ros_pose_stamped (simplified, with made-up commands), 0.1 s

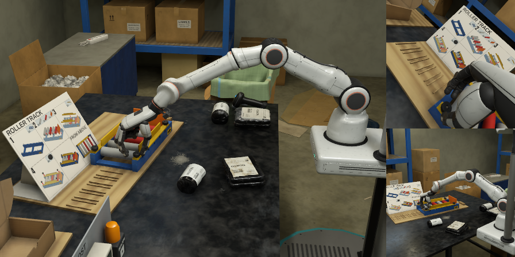R 901 132 97, 8 2 -100, 97 21 8, 42, tips 16 32 177, 34 95 178, 9 95 178, -14 57 94, -31 56 84. Base. Camera 448 1767 977, 12 -90 -42, -99 -13 0
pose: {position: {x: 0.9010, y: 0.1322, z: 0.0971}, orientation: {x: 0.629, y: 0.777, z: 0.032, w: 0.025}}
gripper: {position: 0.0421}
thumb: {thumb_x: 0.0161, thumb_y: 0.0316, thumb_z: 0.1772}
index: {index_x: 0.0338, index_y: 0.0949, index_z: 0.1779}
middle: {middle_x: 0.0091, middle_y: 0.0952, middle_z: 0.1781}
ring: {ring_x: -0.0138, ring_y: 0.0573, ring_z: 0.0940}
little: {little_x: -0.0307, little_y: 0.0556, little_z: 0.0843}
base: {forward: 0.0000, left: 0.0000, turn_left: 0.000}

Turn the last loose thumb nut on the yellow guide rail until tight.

pose: {position: {x: 0.9075, y: 0.1536, z: 0.0967}, orientation: {x: 0.630, y: 0.775, z: 0.033, w: 0.026}}
gripper: {position: 0.0346}
thumb: {thumb_x: 0.0241, thumb_y: 0.0396, thumb_z: 0.1762}
ring: {ring_x: -0.0138, ring_y: 0.0574, ring_z: 0.0937}
little: {little_x: -0.0305, little_y: 0.0556, little_z: 0.0843}
base: {forward: 0.0002, left: 0.0002, turn_left: 0.001}
